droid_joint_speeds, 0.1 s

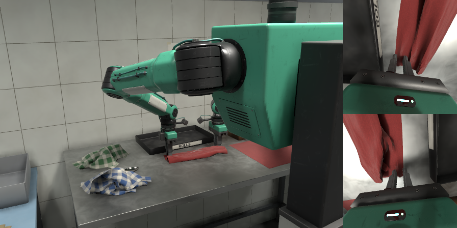R joints 71 38 -102 91 73 -67 -23, 573 -206 13, 0 0 -100, 99 -16 0, 17. L joints 80 13 -116 73 88 -60 -37, 622 44 13, 0 0 -100, -98 17 0, 17. Torso joints 782. Base. Camera -508 642 567, 85 -46 -27, -48 -87 -3

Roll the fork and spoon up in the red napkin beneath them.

[0.00, 0.00, 0.00, 0.01, -0.01, 0.00, 0.01, 0.87, 0.00, 0.01, 0.00, 0.02, -0.01, 0.00, 0.01, 0.87, 0.000, 0.000, 0.000, 0.00]
